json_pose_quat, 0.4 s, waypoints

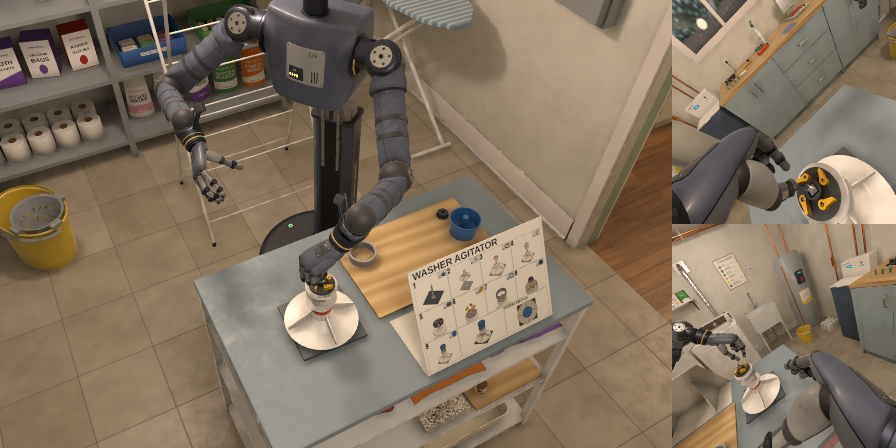R 504 -34 290, -12 88 -47, 99 13 0, 96, tips 15 -12 123, 21 106 124, 4 106 125, -13 107 122, -28 104 102. L 657 298 227, 2 0 -100, -68 73 -2, 4, tips 15 -33 124, 15 -61 126, 6 -43 74, -10 -40 66, -21 -39 59. Base. Camera 1506 731 1455, -62 -28 -73, -43 90 2
{"right": {"position": [0.504, -0.034, 0.290], "rotation": [0.387, -0.565, -0.644, -0.340], "gripper": 0.096, "thumb": [0.015, -0.012, 0.123], "index": [0.021, 0.106, 0.124], "middle": [0.004, 0.106, 0.125], "ring": [-0.013, 0.107, 0.122], "little": [-0.028, 0.104, 0.102]}, "left": {"position": [0.657, 0.298, 0.227], "rotation": [0.008, -0.368, 0.930, -0.005], "gripper": 0.004, "thumb": [0.015, -0.033, 0.124], "index": [0.015, -0.061, 0.126], "middle": [0.006, -0.043, 0.074], "ring": [-0.010, -0.040, 0.066], "little": [-0.021, -0.039, 0.059]}, "base": [0.000, 0.000, 0.000]}

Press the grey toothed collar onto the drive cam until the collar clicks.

{"right": {"position": [0.503, -0.034, 0.290]}, "left": {"position": [0.638, 0.296, 0.227], "rotation": [0.006, -0.567, 0.824, 0.001], "index": [0.016, -0.061, 0.125], "middle": [0.006, -0.044, 0.074], "ring": [-0.010, -0.041, 0.066]}}
